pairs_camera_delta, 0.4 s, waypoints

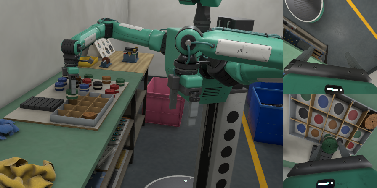R -338 -23 1426, -5 94 34, 37 33 -87, 56. L 115 54 835, -5 94 34, 32 34 -89, 110. Base. Camera 594, 5 -94 -34

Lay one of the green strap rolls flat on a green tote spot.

R: position x=+30 y=+34 z=-89 rotation rx=+0.4 ry=-11.4 rz=-4.2 grip=-10 | L: position x=+0 y=+0 z=+0 rotation rx=+0.0 ry=+0.0 rz=+0.1 | base forward=+0 left=+0 turn_left=+0.0
